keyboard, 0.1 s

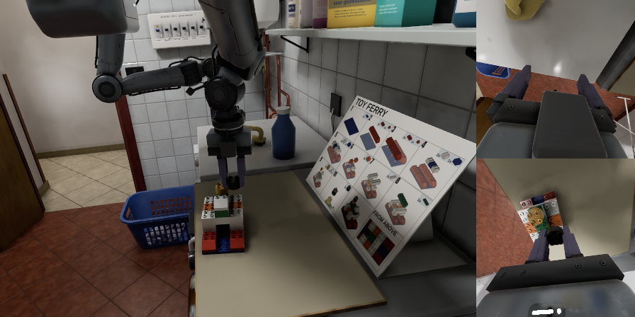R -34 328 621, 0 100 0, 100 0 -8, 30. L -110 337 1136, 0 100 0, 17 0 -98, 94. Base. Camera 474, -3 40 91, 100 7 0

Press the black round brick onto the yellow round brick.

R> a8 f2 w9 q1 x30
